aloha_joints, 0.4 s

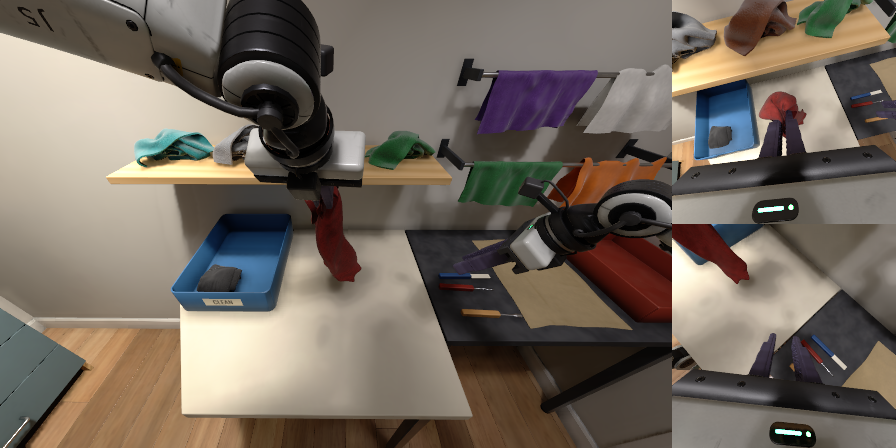R joints 94 77 -94 114 -88 58 -2, 496 -290 201, 41 33 -85, 62 -79 -1, 30. L joints 143 16 -117 110 -84 59 84, 498 21 366, 62 -8 -78, -12 -99 0, 7. Torso joints 394. Base. Head 0 38. Camera 157 0 576, 79 0 -61, 0 -100 0
[2.501, 0.283, -2.048, 1.927, -1.458, 1.034, 1.465, 0.05, 1.646, 1.349, -1.649, 1.991, -1.534, 1.004, -0.029, 0.23, 0.394, 0.000, 0.000, 0.000, -0.002, 0.659]

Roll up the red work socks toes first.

[2.616, 0.392, -2.001, 1.941, -1.423, 1.073, 1.356, 0.03, 1.646, 1.349, -1.650, 1.992, -1.535, 1.003, -0.029, 0.23, 0.394, 0.000, 0.000, 0.000, -0.003, 0.659]
